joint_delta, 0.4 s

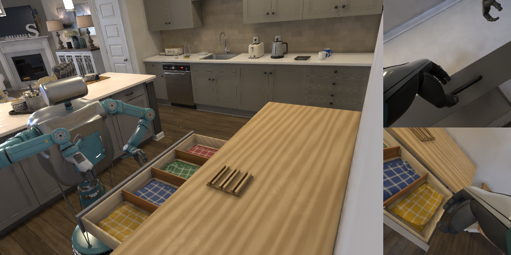R joints 117 53 -92 121 77 -84 69, 487 -199 1003, -15 -1 -99, 99 1 -15, 35, tips 15 22 124, 21 72 125, 4 72 125. L joints 31 65 -104 122 -93 -83 134, 346 215 794, 81 -29 -52, -54 0 -84, 42, tips 15 -19 124, 21 -75 125, 4 -75 125. Torso joints 233. Base. Camera 1412 -599 1616, -56 71 -43, 81 58 -11

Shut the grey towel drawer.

Rt500499500i500500500m500500500 L498470508488511504482499t500500500i500500500
